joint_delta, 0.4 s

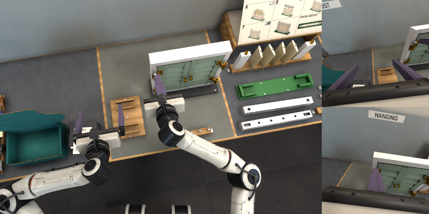R joints 92 12 -64 82 -143 77 52, 694 5 289, 87 18 -45, 20 -98 0, 0. L joints 101 43 -72 117 -128 100 74, 569 207 273, 82 16 -54, 20 -98 0, 128. Torso joints 173. Camera 335 -12 1081, 30 0 -95, 1 -100 0

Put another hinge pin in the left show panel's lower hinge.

R422620495706487546559518
